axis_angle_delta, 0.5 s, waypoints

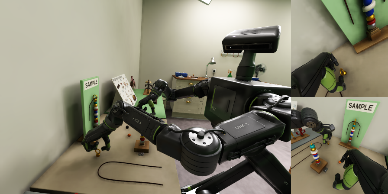R 449 -91 110, -5 51 -86, 99 10 0, 25, tips 16 19 107, 16 75 108, 6 44 74, -10 40 66, -22 39 60. L 657 95 27, 0 0 -100, -100 -3 0, 21, tips 16 -21 107, 17 -72 107, 6 -43 74, -10 -40 66, -21 -39 60. Base. Camera 494 584 408, -5 -96 -26, -100 4 6

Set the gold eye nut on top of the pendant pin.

right position: 0.0 0.0 0.0; gripper: 2.5; thumb: 0.0 0.0 0.0; index: 0.0 0.1 0.0; middle: 0.0 0.0 0.0; ring: 0.0 0.0 0.0; little: 0.0 0.0 0.0
left position: -0.2 0.1 -3.2; rotation: 0.03 0.12 -0.99 0.8; gripper: 1.5; thumb: 0.1 -0.6 -0.1; index: 0.1 0.6 0.0; middle: 0.0 0.0 0.0; ring: 0.0 0.0 -0.1; little: 0.0 0.0 -0.1
base: 0.0 0.0 0.0
